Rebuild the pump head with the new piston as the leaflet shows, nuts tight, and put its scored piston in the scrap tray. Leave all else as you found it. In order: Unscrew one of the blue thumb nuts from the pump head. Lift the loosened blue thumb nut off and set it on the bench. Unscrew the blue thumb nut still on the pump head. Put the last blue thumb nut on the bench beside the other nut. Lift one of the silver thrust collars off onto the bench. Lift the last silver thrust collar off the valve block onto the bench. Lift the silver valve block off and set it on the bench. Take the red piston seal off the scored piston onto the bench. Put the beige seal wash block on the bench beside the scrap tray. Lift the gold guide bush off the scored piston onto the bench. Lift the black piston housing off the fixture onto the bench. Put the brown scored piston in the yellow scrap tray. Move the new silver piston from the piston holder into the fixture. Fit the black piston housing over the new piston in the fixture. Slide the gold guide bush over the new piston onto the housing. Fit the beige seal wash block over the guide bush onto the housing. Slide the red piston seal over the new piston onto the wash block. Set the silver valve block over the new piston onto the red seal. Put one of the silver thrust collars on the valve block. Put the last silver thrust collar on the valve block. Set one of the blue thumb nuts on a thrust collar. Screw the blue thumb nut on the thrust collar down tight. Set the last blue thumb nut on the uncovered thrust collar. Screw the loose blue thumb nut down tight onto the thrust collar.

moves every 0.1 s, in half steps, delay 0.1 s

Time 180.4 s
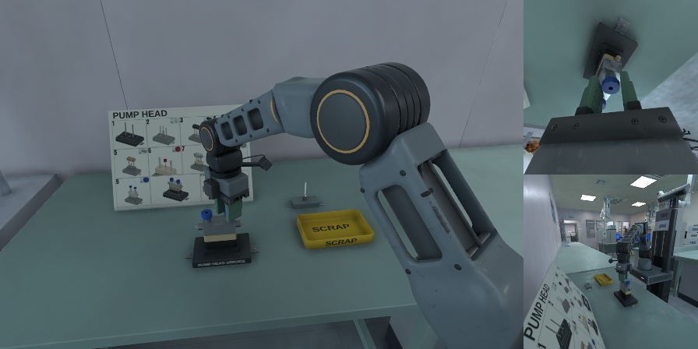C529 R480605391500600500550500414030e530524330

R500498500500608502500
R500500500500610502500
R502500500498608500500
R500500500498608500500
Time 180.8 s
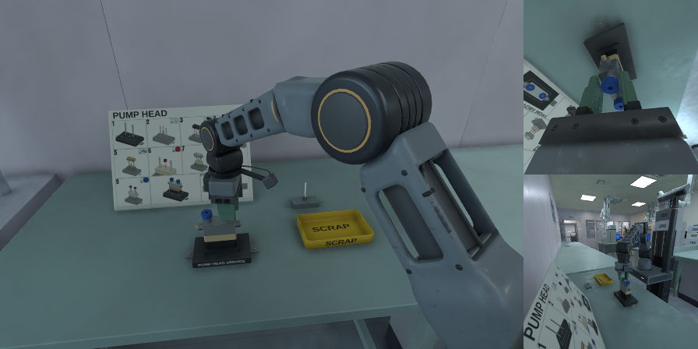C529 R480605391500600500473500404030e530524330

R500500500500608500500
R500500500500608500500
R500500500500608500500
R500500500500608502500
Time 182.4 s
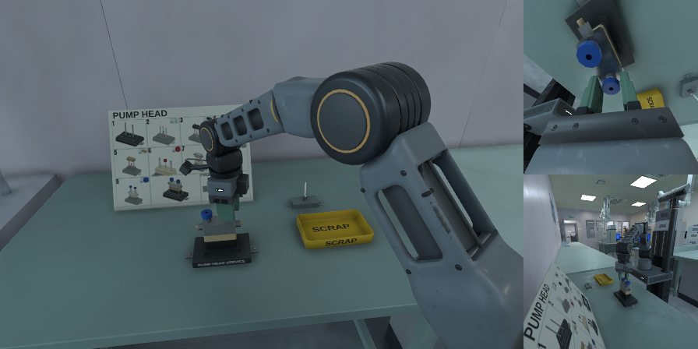C529 R480605392500600500535500594030e530524330

R500500500500522500500
hold
R500500500500500500470
hold
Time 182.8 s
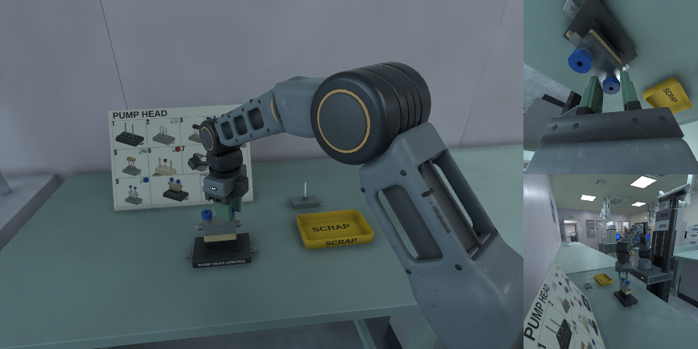C529 R480605392500600500544500590030e530524330

hold
hold
R500500500500492500500
R500500500500454500500
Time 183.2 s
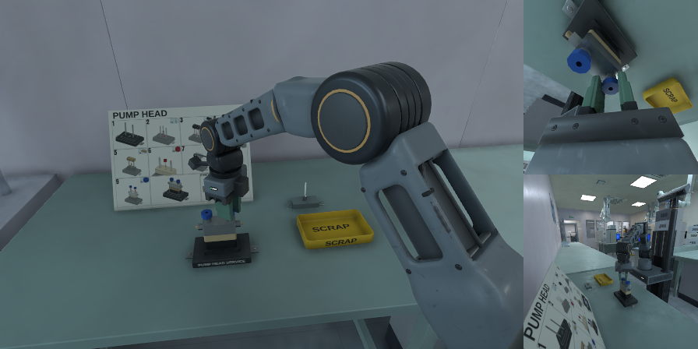C529 R480605392500600500542500591024e530524330

R500498500500414500500
R500500500500396498500
R500500500502394498500
R500500500502392500500
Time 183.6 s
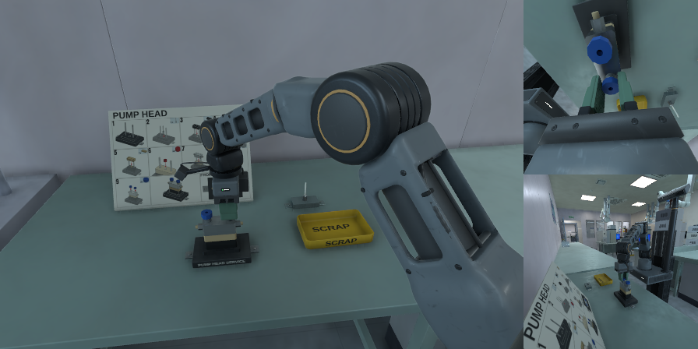C529 R480605392500600500473500596024e530524330

R500500500502392500500
R500498500502392500500
R500498500502392500500
R500498500502392500500
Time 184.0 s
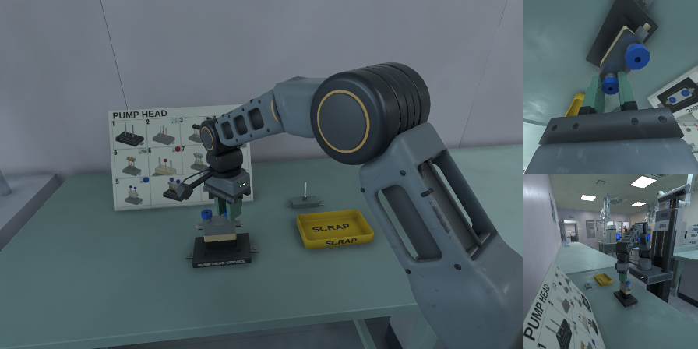C529 R480605392500600499411500547024e530524330

R500500500502392500500
R500500500502392500500
R500498500502392500500
R498498500502392500500
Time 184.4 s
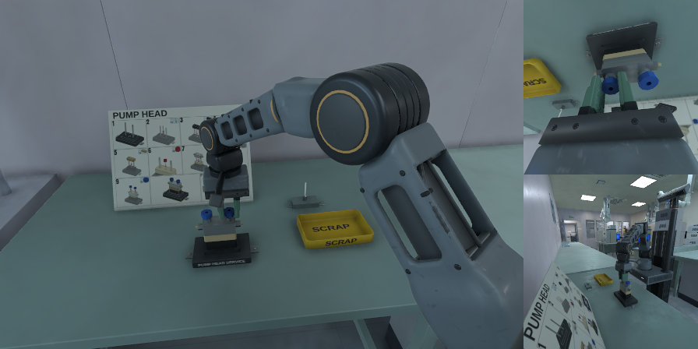C529 R480605392501600499405500468024e530524330

R498498500502392502500
R498498500502392502500
R498500500502392502500
R498500500502392502500
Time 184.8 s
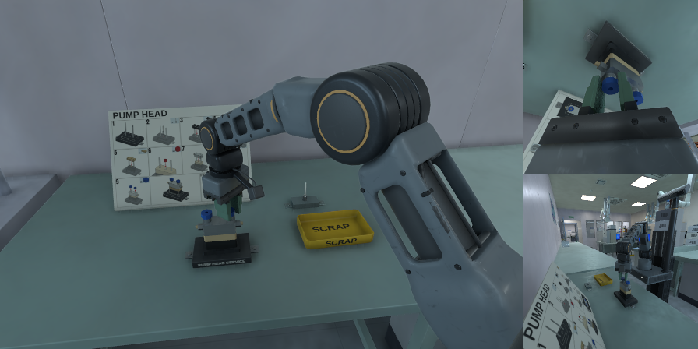C529 R480605392500600500457500410024e530524330

R498498500502392500500
R498500500502392500500
R498500500502392500500
R498500500502392500500
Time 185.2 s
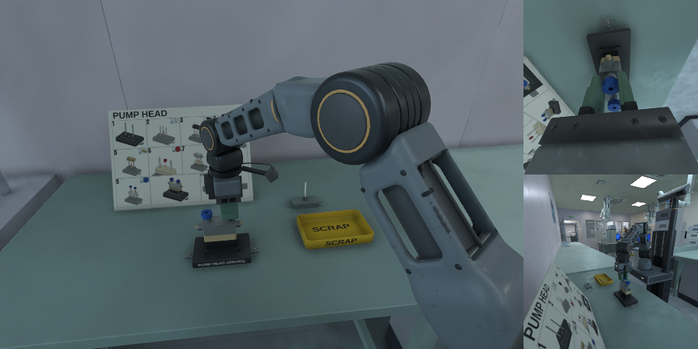C529 R480605392500600500536500407024e530524330

R498500500502392500500
R498498500502392500500
R498498500502392500500
R498500500502392500500
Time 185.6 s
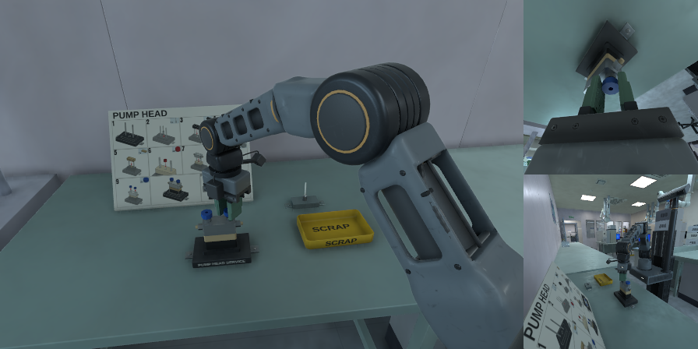C529 R480605392501600500592499461024e530524330

R498500500502392502500
R498500500502392502500
R498500500502400502500
R500500500502438502500
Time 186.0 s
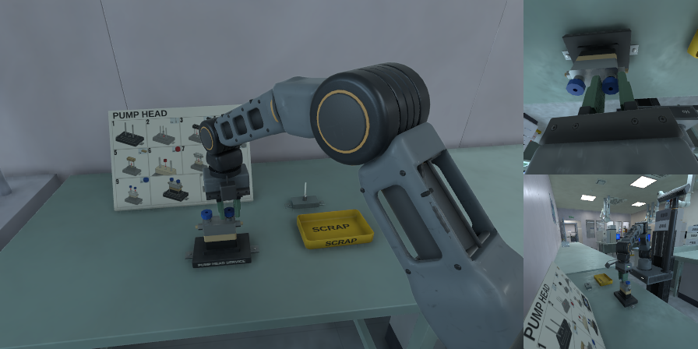C529 R480604392500600500590500544024e530524330

R500500500500478502500
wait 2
R498500500500500500510
R498500500500500500506
hold
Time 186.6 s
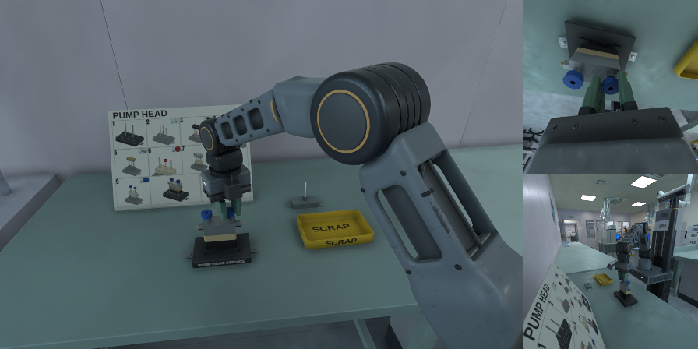C529 R480604392500600500588500547024e530524330

hold
R502500500500508500500
R502500500500544502500
R500498500500586502500
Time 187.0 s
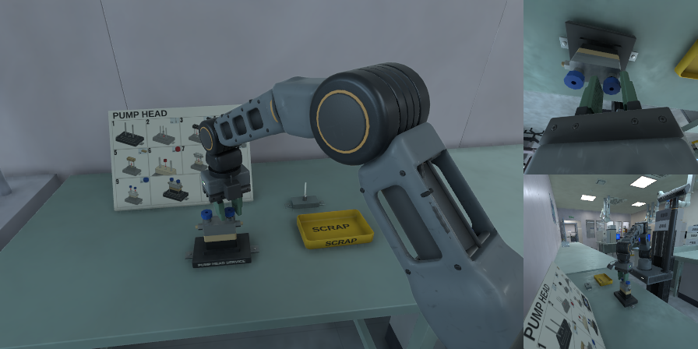C529 R480605392500600500591500542030e530524330

R500498500500604500500
R500500500498606500500
R500500500498608500500
R500500500500610500500
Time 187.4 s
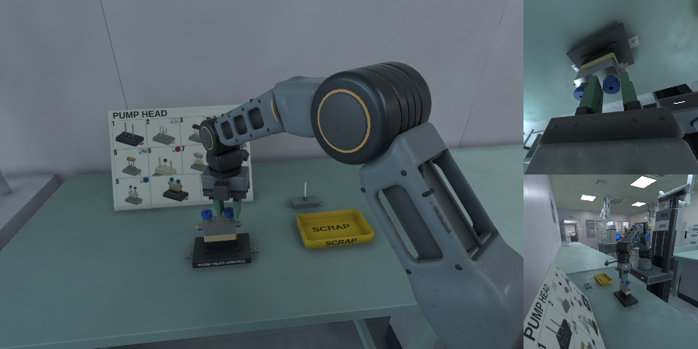C529 R480604392500600500595500467030e530524330

R500500498500608500500
R500500498500608500500
R502500500500608500500
R500500500500608502500
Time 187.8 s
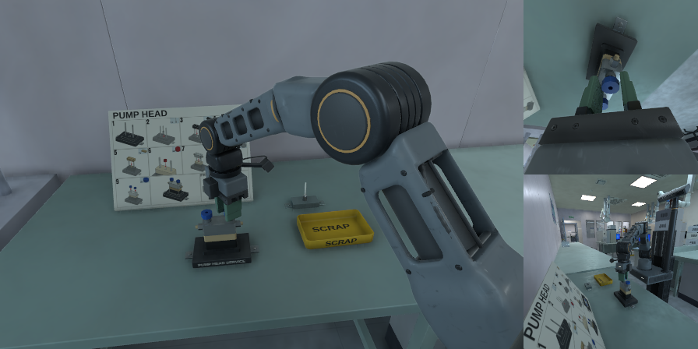C529 R480604391500600500541500409030e530524330

R500500500498608502500
R500500500498608500500
R500500502500606500500
R500500500500608500500
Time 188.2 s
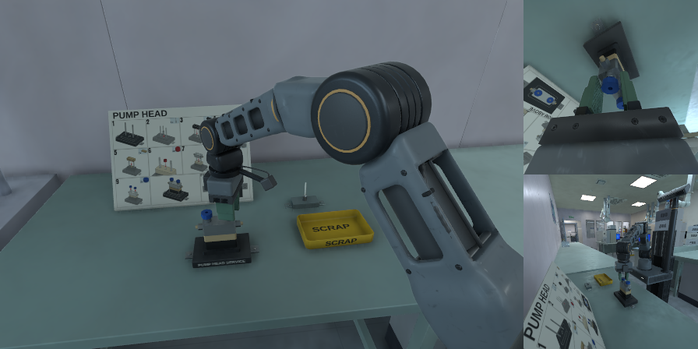C529 R480604392500600500462500407030e530524330

R500500500500608500500
R500500500500608500500
R500500500500608502500
R502500500498608502500
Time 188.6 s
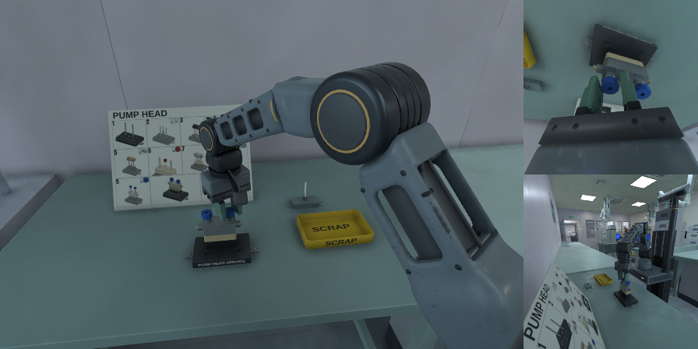C529 R480604392500600500407501463030e530524330

R502498500498608502500
R500500500500608500500
R500500500500608500500
R500500500500608500500
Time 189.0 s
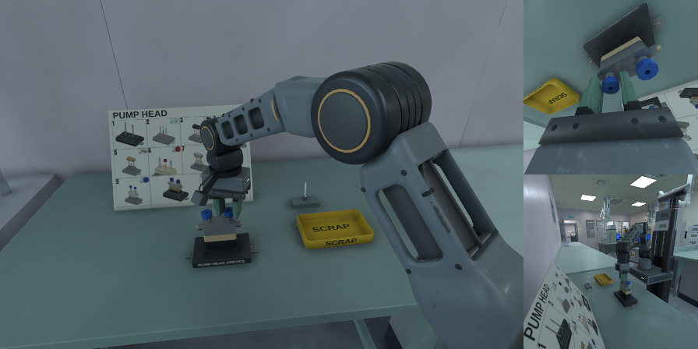C529 R480604392500600500409500541030e530524330

R500500500500608500500
R500500500500608502500
R500500500500608502500
R500498500498606500500
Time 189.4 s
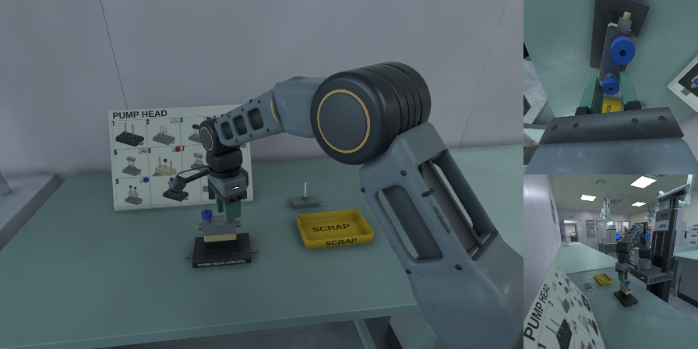C529 R480605392500600500477500597030e530524330

R500498500498606500500
R500500500500600500500
R500500500500564500500
hold
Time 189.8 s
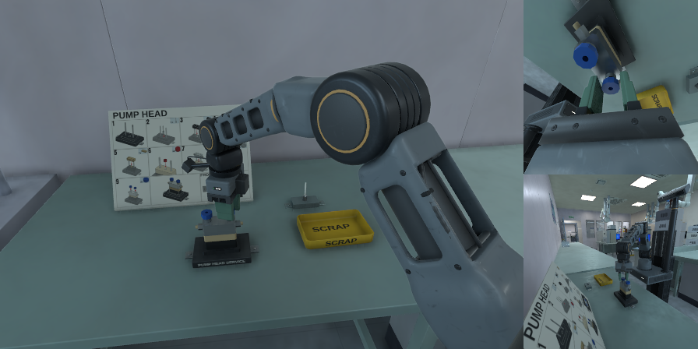C529 R480604392500600500540500592030e530524330

hold
R502502500500500500470
hold
R500500500
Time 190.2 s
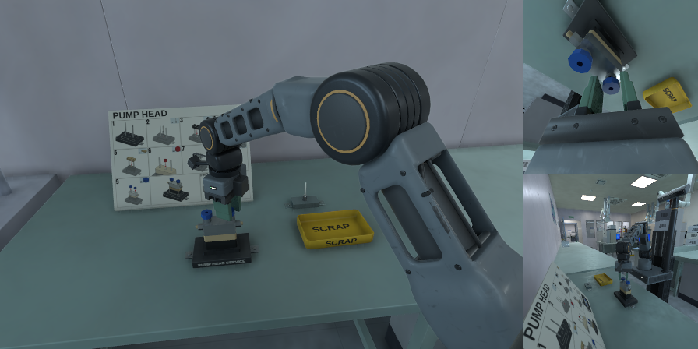C529 R480604392500600500544500590030e530524330

hold
R500498500500492500500
R500498500500454500500
R500498500502414500500
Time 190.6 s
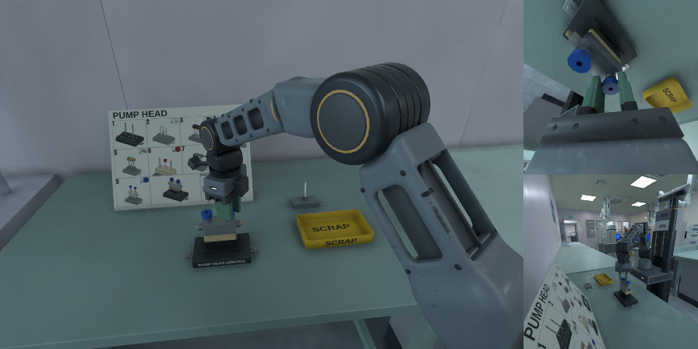C529 R480605392500600500538500593024e530524330

R500498500502396500500
R500498500502392500500
R500498500502392500500
R500498500502392500500
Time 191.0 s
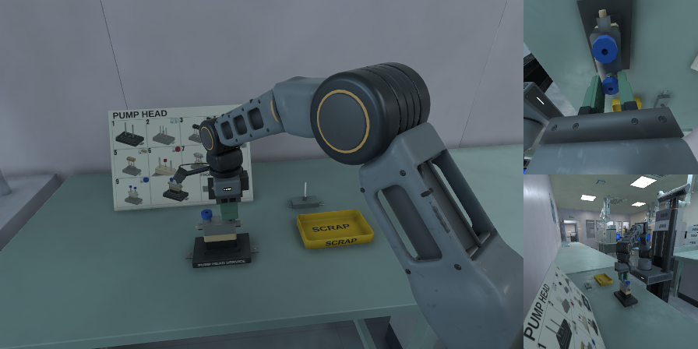C529 R480605392500600499463501593024e530524330

R500498500502392500500
R500498500502392500500
R500498500502392500500
R500498500502392502500
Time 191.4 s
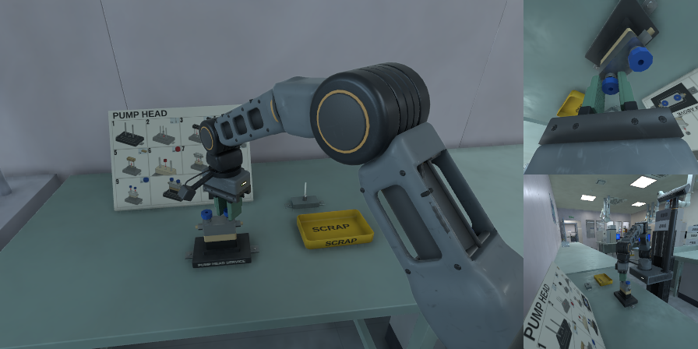C529 R480604391501600499407501538024e530524330

R500498500502392502500
R500498500502392502500
R500498500502392502500
R498498500502392500500
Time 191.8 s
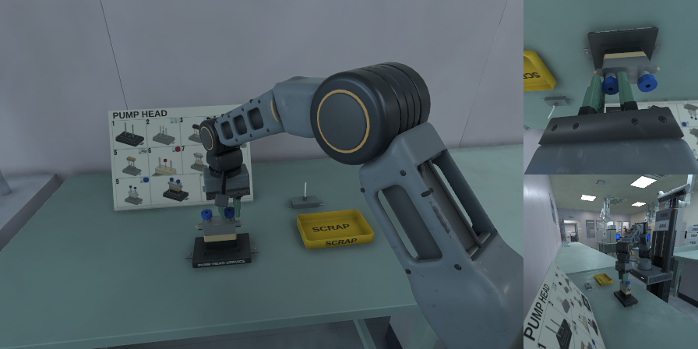C529 R480604391500600500409500459024e530524330

R498498500502392500500
R498498500502392500500
R498498500502392500500
R498498500502392500500
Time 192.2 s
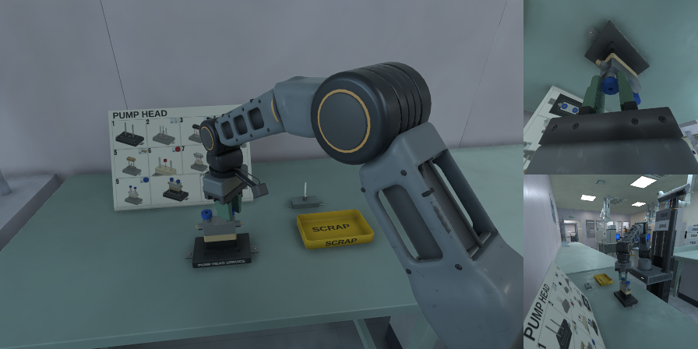C529 R480604392500600500467500406024e530524330

R498498500502392500500
R498498500502392500500
R498498500502392500500
R498498500502392500500
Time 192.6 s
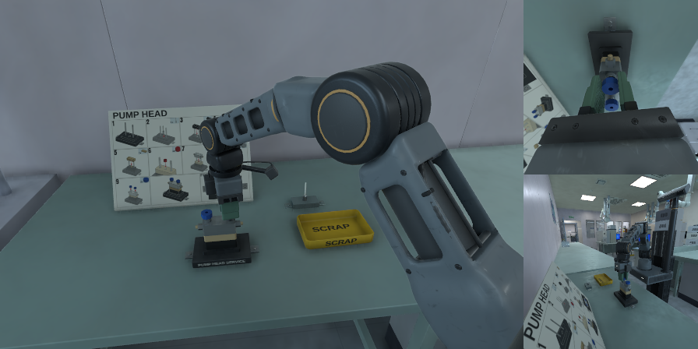C529 R480604392500600500545500411024e530524330

R498498500502392500500
R498498500502392500500
R498498500502392500500
R498498500502392500500
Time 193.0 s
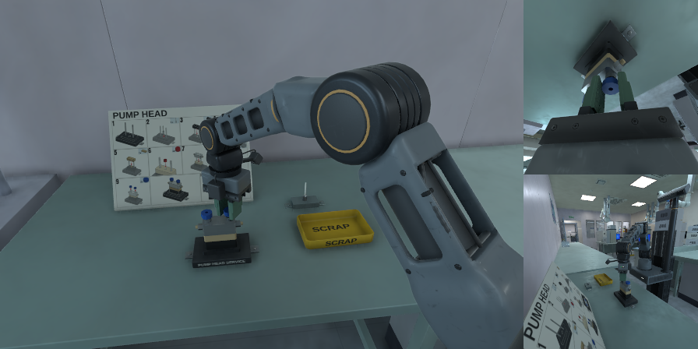C529 R480604392500600500596499471024e530524330

R498498500502392500500
R498498500502398502500
R500498500502436502500
hold
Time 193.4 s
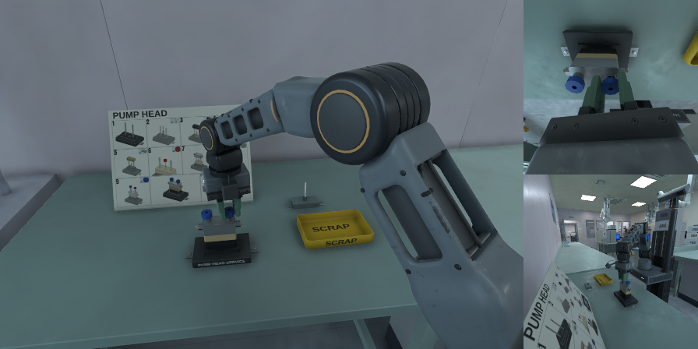C529 R480604392500600500590500544024e530524330

hold
R500498498500500500500
hold
hold
R500498500500500500510
R500498500500500500506
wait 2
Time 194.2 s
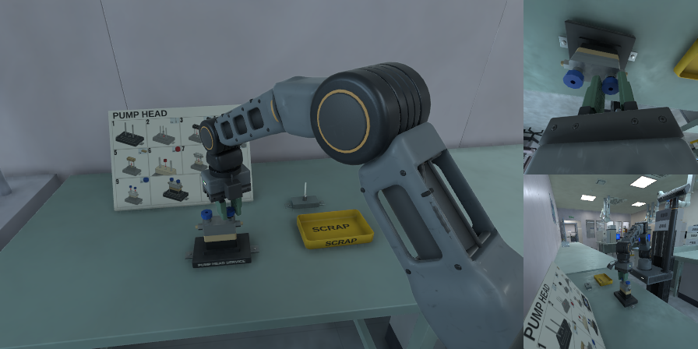C529 R480604392500600500588500548024e530524330

hold
hold
R500502500500508500500
R500502498500546500500
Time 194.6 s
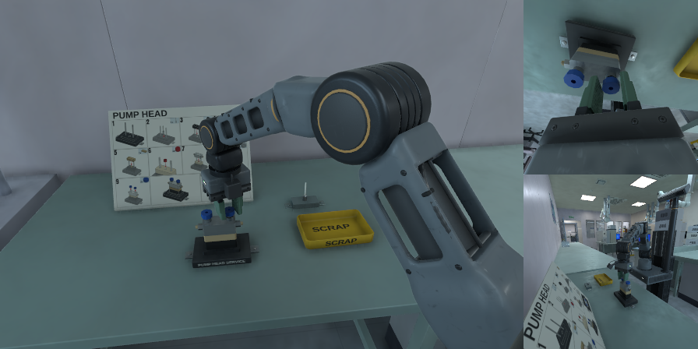C529 R480604392500600500588500547030e530524330

R500500498500586500500
R500498500500604502500
R500500500500608502500
R500500500498608500500
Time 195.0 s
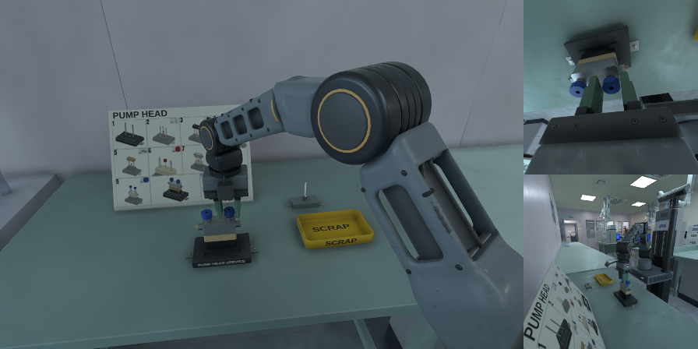C529 R480604392500600500599500486030e530523330

R500500500498608500500
R500500500500608500500
R502500500500608500500
R500500500500606500500
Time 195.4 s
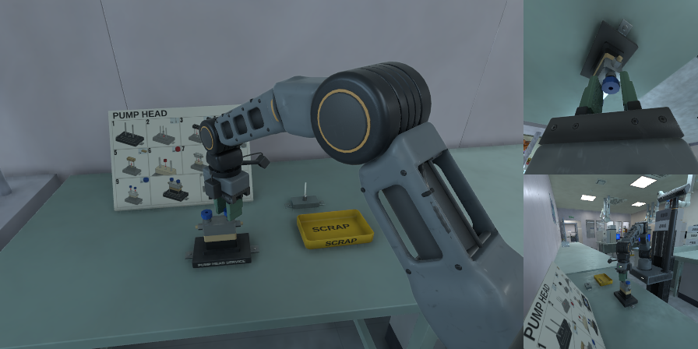C529 R480604391500600500559500419030e530524330

R500500500500608500500
R500500500500608502500
R500500500498608502500
R500498500498608500500
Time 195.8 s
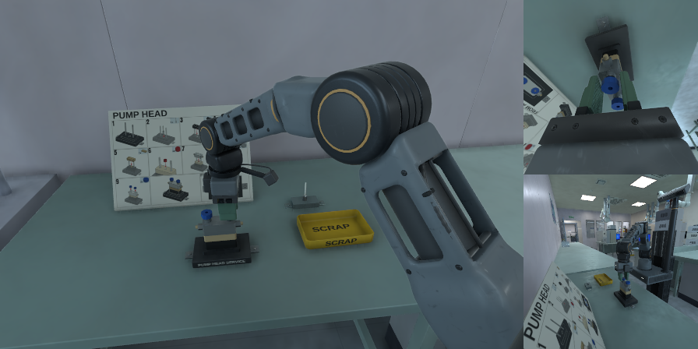C529 R480604391500600500482500402030e530524330

R500500500500608500500
R500500500500606500500
R500500500500608500500
R500500500500608500500
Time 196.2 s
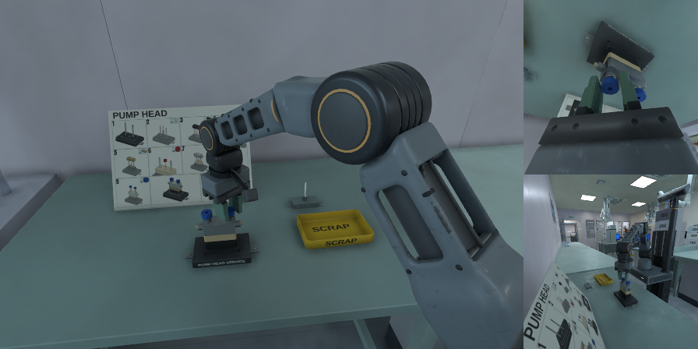C529 R480604392500600500417500445030e530524330

R500500500500608502500
R502500500500608502500
R502500500498608502500
R500500500498608500500
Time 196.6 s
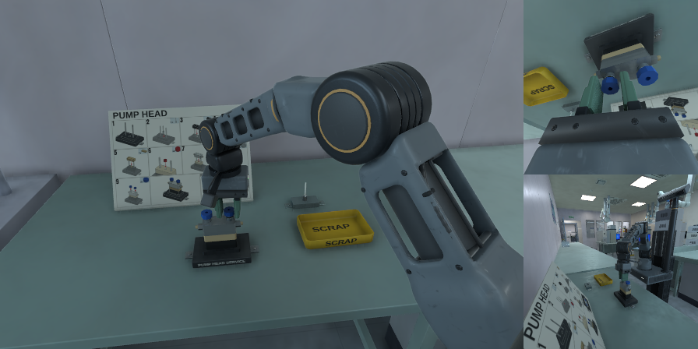C529 R480604392500600500402500522030e530524330

R500500500500608500500
R500500500500608500500
R500498500500608502500
R500500500500608502500
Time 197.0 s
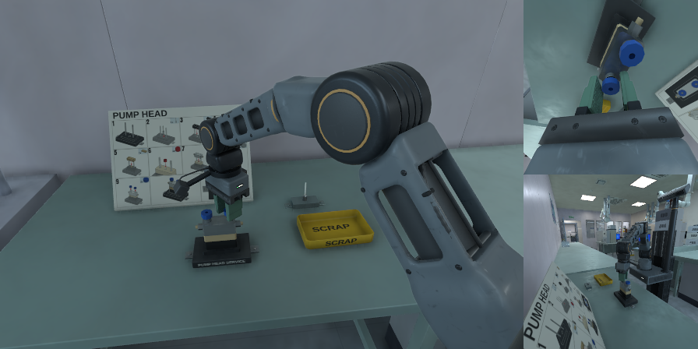C529 R480604392500600500449500586030e530524330

R500500500500608500500
R500500500498608500500
R500500500498600500500
R500500500500564500500
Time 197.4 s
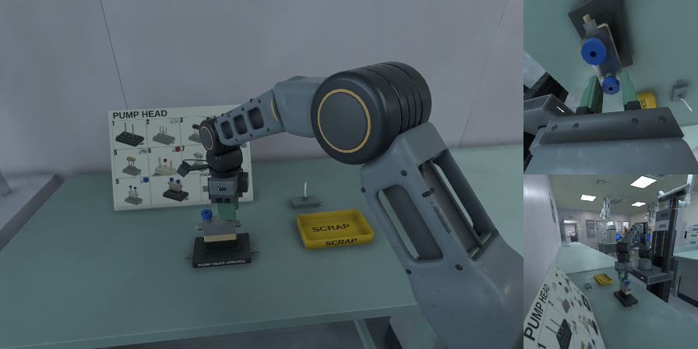C529 R480604392500600500526500597030e530524330

hold
hold
R500500500500500500470
hold
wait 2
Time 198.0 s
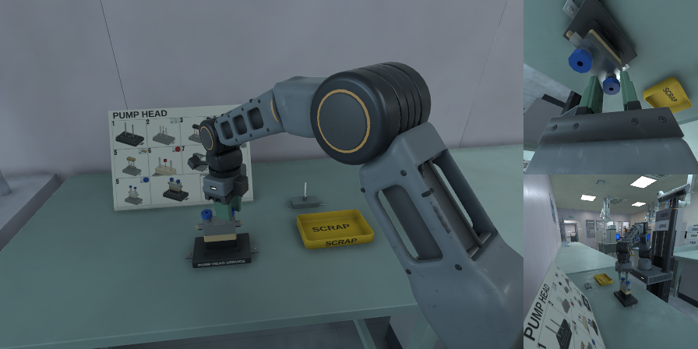C529 R480604392500600500544500590030e530524330

hold
hold
R500498498500492500500
R500498500500454500500
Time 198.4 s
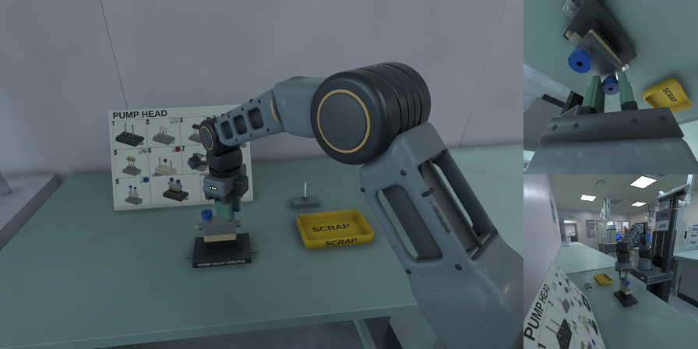C529 R480604392500600500543500590024e530524330

R500498500500416500500
R500498500500398500500
R500498500500392500500
R500498500500390500500
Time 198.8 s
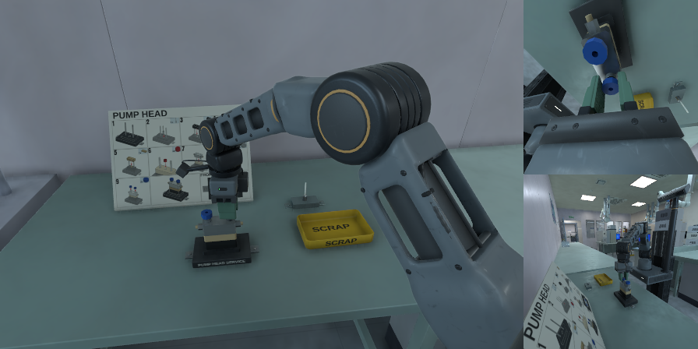C529 R480604392500600500483500598024e530524330

R500498500502392500500
R500498500502392500500
R500498500502392500500
R500498500502392500500
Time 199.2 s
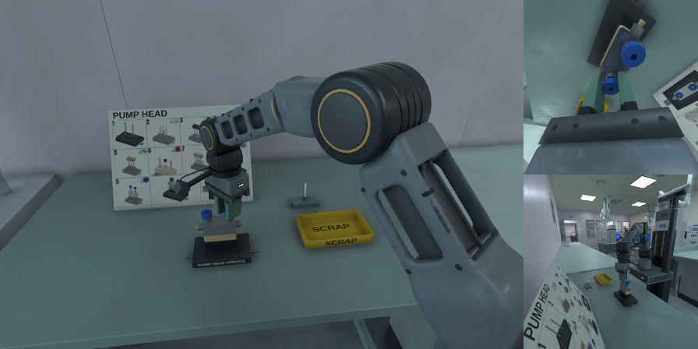C529 R480604391500600500417500555024e530524330

R500496502502392500500
R500496502502392500500
R500496502502392500500
R500496502502392500500
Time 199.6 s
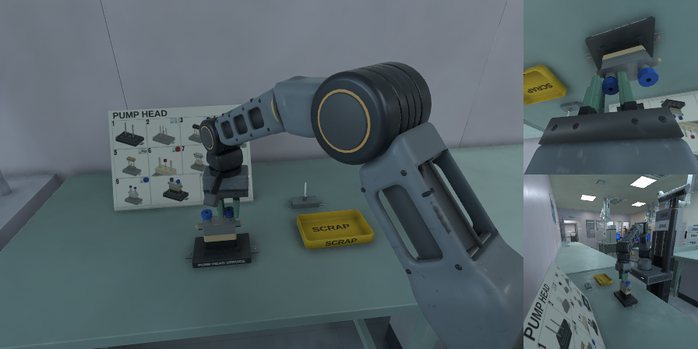C529 R480604391500600499405500468024e530524330

R498496502502392500500
R498496502502392500500
R498496502502392502500
R498496502502392502500
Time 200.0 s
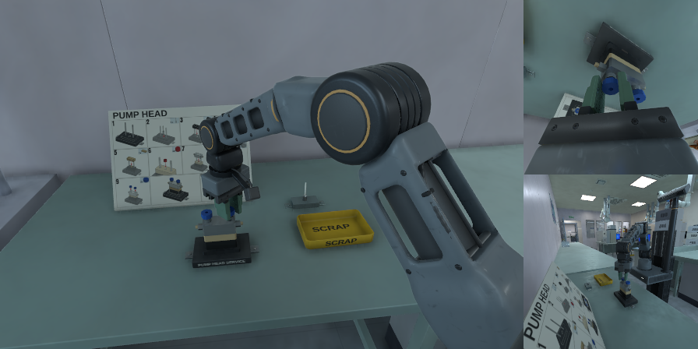C529 R480604391501600499449500414024e530524330

R498496500502392502500
R498496500502392502500
R498496500502392502500
R498494500502392502500
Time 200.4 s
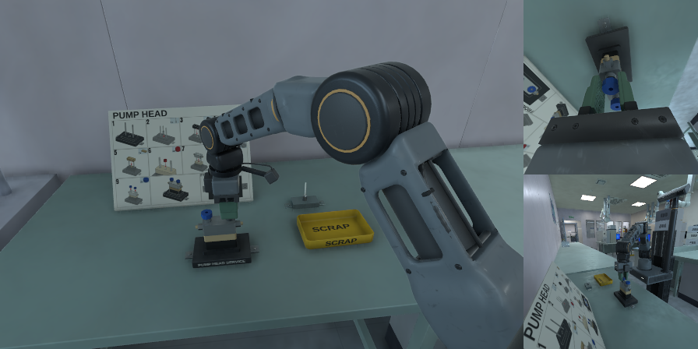C529 R480604392501600500526500404024e530524330

R498494500502392500500
R498494500502392500500
R498494500500392502500
R498494498500392502500
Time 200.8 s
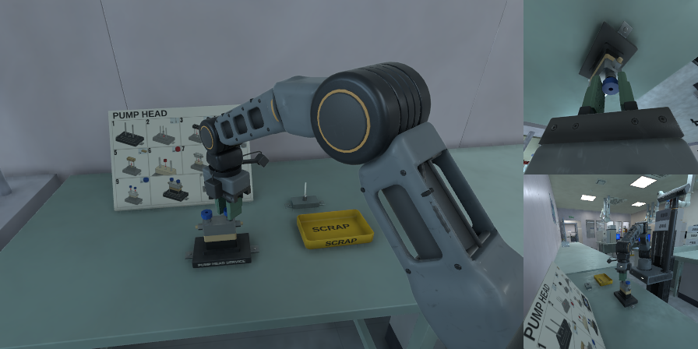C529 R480604392501600500588499452024e530524330

R498494498502392500500
R498494498502392500500
R500494498500400502500
R500494498500436502500
